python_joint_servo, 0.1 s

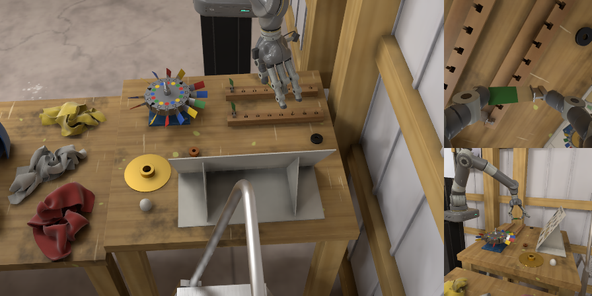R joints 29 36 65 108 -59 60 3, 573 202 140, 15 8 -99, 81 56 17, 68, tips 0 -47 176, 30 96 176, 0 44 178, -30 102 174. Torso joints 749. Base. Camera 1717 162 1217, -63 -7 -77, -8 100 -3
arm.servo_j([0.507, 0.631, 1.129, 1.885, -1.023, 1.054, 0.052])
arm.gripper.move(0.068)
arm.move_thumb(0.000, -0.047, 0.176)
arm.move_index(0.030, 0.096, 0.176)
arm.move_middle(0.000, 0.044, 0.178)
arm.move_ring(-0.030, 0.102, 0.174)
torso.move(0.749)
base.move(0.000, 0.000, 0.000)

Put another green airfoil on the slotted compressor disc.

arm.servo_j([0.689, 0.684, 1.204, 1.890, -1.024, 1.080, -0.346])
arm.gripper.move(0.053)
arm.move_thumb(0.000, -0.034, 0.174)
arm.move_index(0.030, 0.095, 0.176)
arm.move_middle(0.000, 0.025, 0.175)
arm.move_ring(-0.030, 0.108, 0.170)
